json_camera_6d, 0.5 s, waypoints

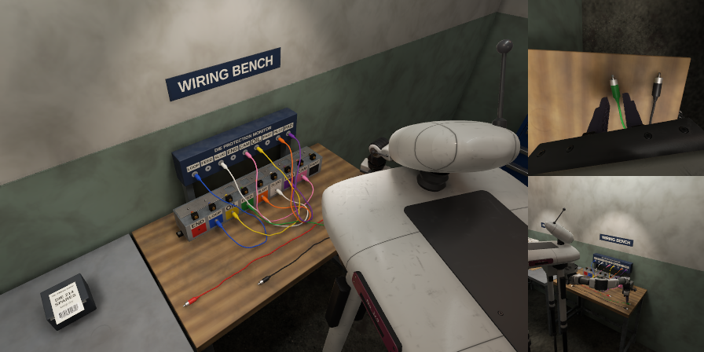R 473 37 1440, 10 66 74, 80 39 -46, 24. Base. Camera 1872, -1 -76 -65
{"arm": {"position": [0.473, 0.037, 1.440], "rotation": [0.594, -0.641, 0.485, 0.797, 0.392, -0.459], "gripper": 0.024}, "base": [0.000, 0.000, 0.000]}

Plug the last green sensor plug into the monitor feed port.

{"arm": {"position": [0.478, 0.053, 1.461], "rotation": [0.618, -0.629, 0.471, 0.778, 0.408, -0.478], "gripper": 0.024}, "base": [0.000, 0.000, 0.000]}
